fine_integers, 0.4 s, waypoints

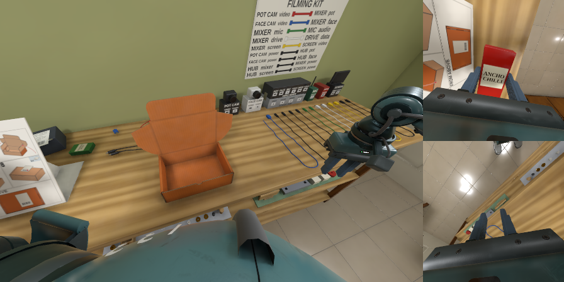R 412 -277 163, -1 -1 -100, 3 100 -1, 30. L 77 649 126, -2 0 -100, -92 -40 2, 53. Base. Head 12 44. Camera 109 18 508, 70 15 -70, 21 -98 0
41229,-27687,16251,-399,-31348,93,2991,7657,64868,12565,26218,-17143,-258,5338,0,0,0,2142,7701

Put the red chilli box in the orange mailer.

41225,-27715,16286,-398,-31354,80,2992,15464,53182,12863,21622,-22648,-171,4362,-1,-20,1,2142,7700
